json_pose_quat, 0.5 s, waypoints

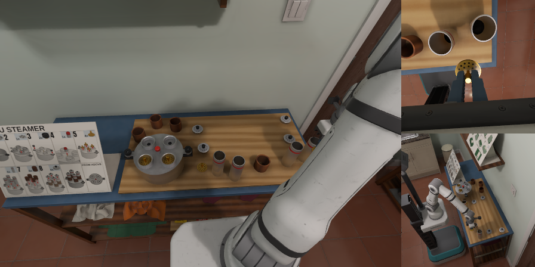R 357 -335 200, -1 0 -100, -5 -100 1, 10. Base. Camera 0 142 753, 64 -6 -77, -10 -100 0
{"arm": {"position": [0.357, -0.335, 0.200], "rotation": [0.002, 1.000, -0.024, -0.003], "gripper": 0.010}, "base": [0.000, 0.000, 0.000]}

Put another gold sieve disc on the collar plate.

{"arm": {"position": [0.402, -0.143, 0.208], "rotation": [0.000, 1.000, -0.024, -0.003], "gripper": 0.000}}
